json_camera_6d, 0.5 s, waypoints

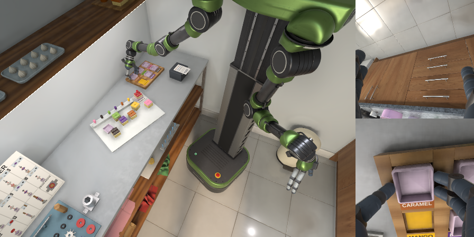R -359 -346 1598, 3 59 80, 53 -69 49, 52, tips 0 -35 145, 12 33 146, -12 34 147. L 556 281 896, 11 87 48, 84 -34 42, 126, tips 0 75 145, 12 -74 147, -12 -74 147. Base. Camera 1119, -3 -59 -81
{"right": {"position": [-0.359, -0.346, 1.598], "rotation": [-0.848, -0.411, 0.336, 0.530, -0.691, 0.491], "gripper": 0.052, "thumb": [0.000, -0.035, 0.145], "index": [0.012, 0.033, 0.146], "middle": [-0.012, 0.034, 0.147]}, "left": {"position": [0.556, 0.281, 0.896], "rotation": [-0.525, -0.361, 0.771, 0.844, -0.338, 0.416], "gripper": 0.126, "thumb": [0.000, 0.075, 0.145], "index": [0.012, -0.074, 0.147], "middle": [-0.012, -0.074, 0.147]}, "base": [0.000, 0.000, 0.000]}

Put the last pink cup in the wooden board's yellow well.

{"right": {"position": [-0.360, -0.349, 1.593], "rotation": [-0.848, -0.410, 0.336, 0.529, -0.692, 0.492], "gripper": 0.062, "thumb": [0.000, -0.041, 0.145], "index": [0.012, 0.039, 0.146], "middle": [-0.012, 0.039, 0.147]}, "left": {"position": [0.556, 0.281, 0.896], "rotation": [-0.525, -0.362, 0.770, 0.844, -0.338, 0.416], "gripper": 0.126, "thumb": [0.000, 0.075, 0.145], "index": [0.012, -0.074, 0.147], "middle": [-0.012, -0.074, 0.147]}, "base": [0.000, 0.000, 0.000]}
